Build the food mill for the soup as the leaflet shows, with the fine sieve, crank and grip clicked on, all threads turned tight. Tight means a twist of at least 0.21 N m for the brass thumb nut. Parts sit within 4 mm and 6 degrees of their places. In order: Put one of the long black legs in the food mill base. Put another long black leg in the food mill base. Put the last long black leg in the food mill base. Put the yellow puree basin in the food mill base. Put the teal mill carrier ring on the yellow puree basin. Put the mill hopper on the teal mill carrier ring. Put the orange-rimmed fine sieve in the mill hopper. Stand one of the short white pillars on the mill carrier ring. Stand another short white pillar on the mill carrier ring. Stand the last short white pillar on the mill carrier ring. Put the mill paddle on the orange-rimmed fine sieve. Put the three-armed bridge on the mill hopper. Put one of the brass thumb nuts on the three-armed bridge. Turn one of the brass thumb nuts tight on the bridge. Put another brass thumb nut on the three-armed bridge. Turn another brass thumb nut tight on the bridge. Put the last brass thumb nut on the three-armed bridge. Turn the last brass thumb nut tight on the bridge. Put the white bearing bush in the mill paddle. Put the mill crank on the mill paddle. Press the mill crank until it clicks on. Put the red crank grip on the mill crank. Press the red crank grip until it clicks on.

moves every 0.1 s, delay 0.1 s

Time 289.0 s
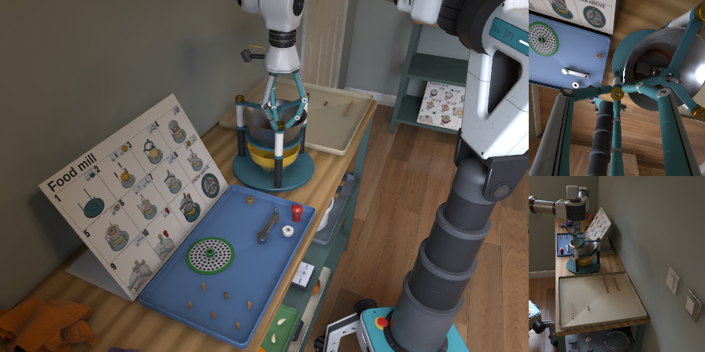C537 R507625471500600500573500569021t500484698i515509698m485509699e547554550

R502498499500583500500e502498502
R502498498500583500500
R502498498500584500500
R502499498500584500500
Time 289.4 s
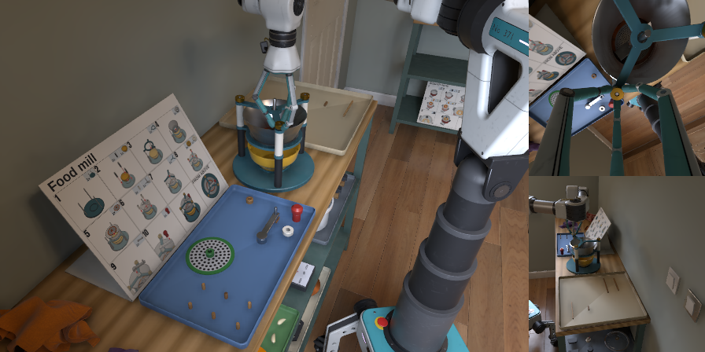C537 R507625471500600500599500487021t500484699i515509698m485509699e547554550

R501499498500584500500
R501498498500584500500e502499502
R501498498500583500500
R501498498500583500500
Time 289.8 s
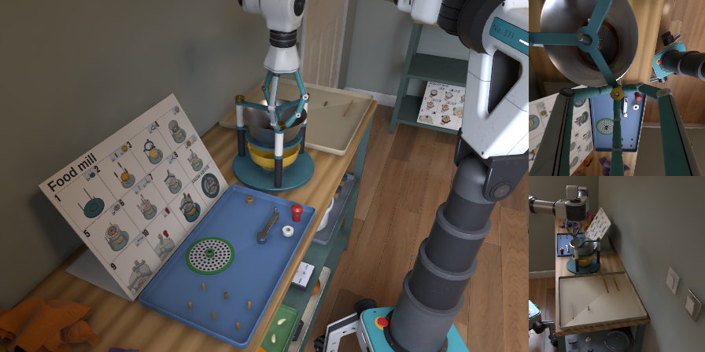C537 R508625471500600500551500414021t500484699i515509698m485509699e547554550

R501499498500579500500
R500498498500559500500
R500498498500535500500
Ri477493492m521486491
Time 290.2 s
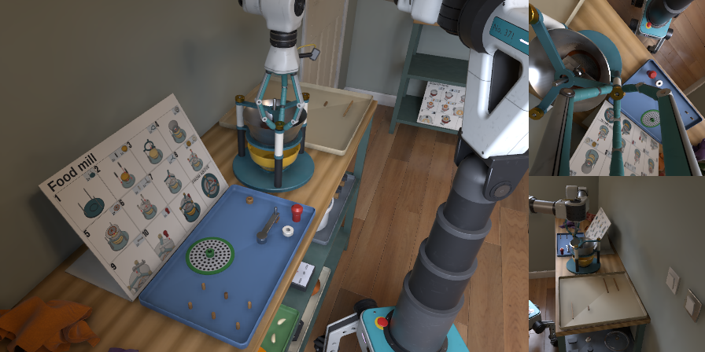C537 R508625471500600500477500403021t500484699i515509698m485509699e547554550

hold
hold
hold
Rt500512496i483493494m516490493
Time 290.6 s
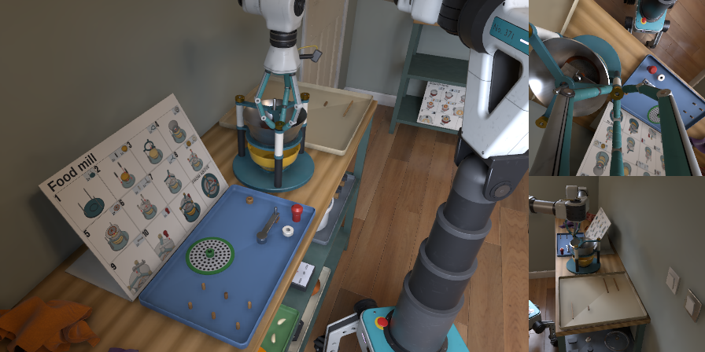C537 R508625471500600500468500405021t500484699i514510698m485509699e547554550

Rt500504499i494497498m505496498
Rt500499500i501500500m499500500
Rt500499500i501501500m499501500
Rt500499500i501502500m499501500
R501499499t500499500i501502500m498501500
Rt500498500i502501500m498501500
Rt500498499i501500500
hold
Rt500499500i501500500m499501500
R501499499500496500500t500499501
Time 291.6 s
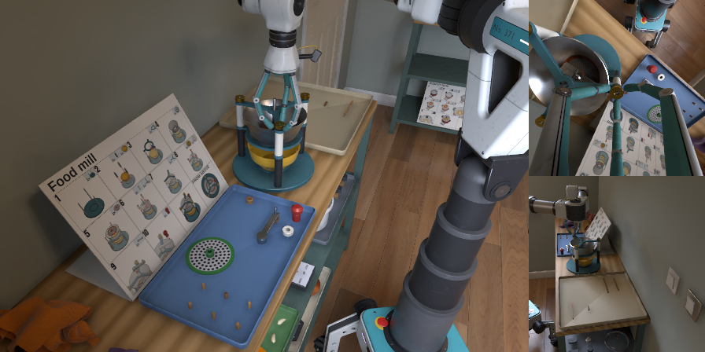C537 R507625471500600500469500405030t500479698i518512699m482510699e547554550

R501499499500475500500t500499501i502500501e502497502
R501499499500451500500m499501501
R501498499500432500500t500499500
R502498499500422500500m499500500
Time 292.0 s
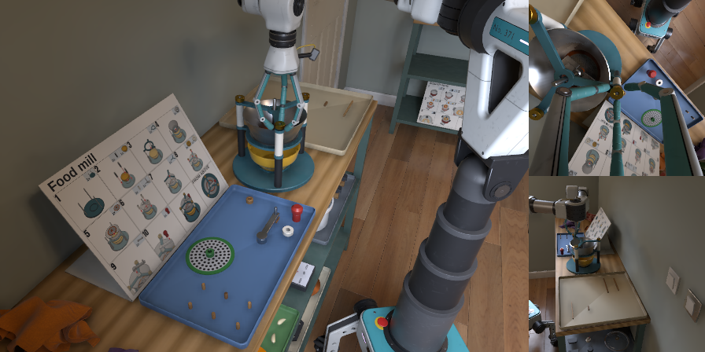C537 R507625471500600500489500401033t500477699i520512700m480511699e547554550

R502499499500419500500
R501499499500417500500e502499502
R501499499500417501500
R501499499500416501500
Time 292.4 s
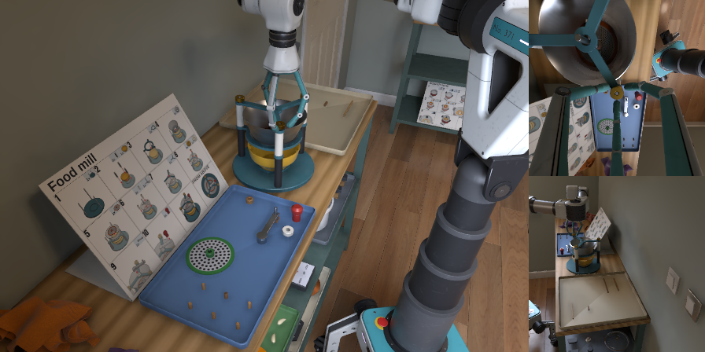C537 R508625471500600500567500426034t500477699i520512700m480511699e547554550

R501499499500416501500
R501499499500417500500
R501498499500417500500e502499502
R502499499500417500500
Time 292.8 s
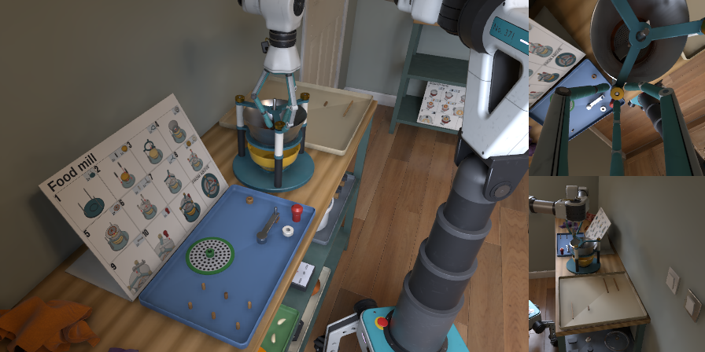C537 R507625471500600500600500506034t500477699i520512700m480511699e547554550

R502499499500416500500
R502499499500416500500
R501499499500416500500
R501499498500417500500e502500502
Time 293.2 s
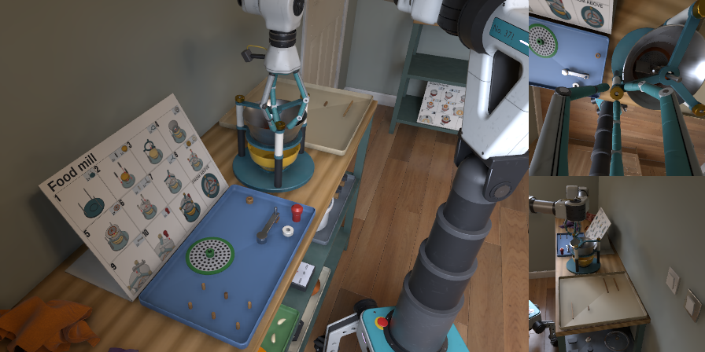C537 R508625471500600500558500582034t500477699i520512700m480511699e547554550

R501499499500417500500
R501499499500417500500
R501499499500416500500
R501499499500416500500e503499503
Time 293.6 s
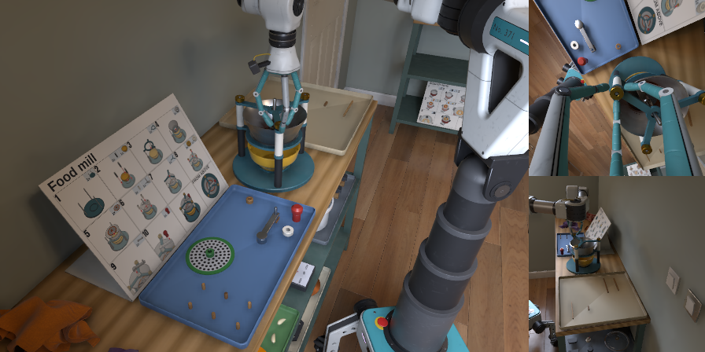C537 R508625471500600500472500596034t500477699i520512700m480511699e547554550

R502499499499416500500
R502498499499417500500
R502498499500417500500
R501498499500417500500t500502500i497498500m502499500e502499502
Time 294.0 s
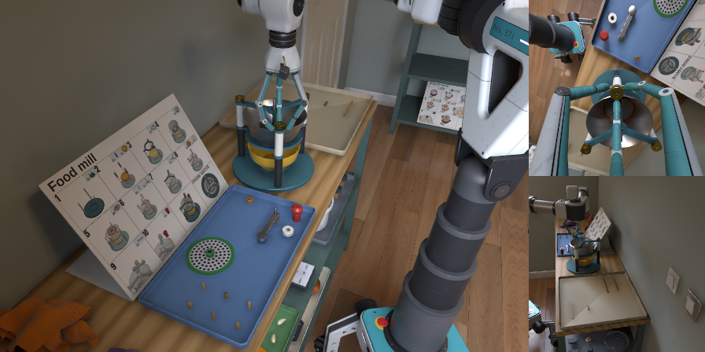C537 R508625471500600500407500538034t500477699i520512700m480511699e547554550

R501499498500416500500t500504500i495497500m504498500
R501499498500420500500t500504500i495497500
R501499499500441500500t500504500i496498500m504498500
R501499499500470500500t500501500i497498499m501499500
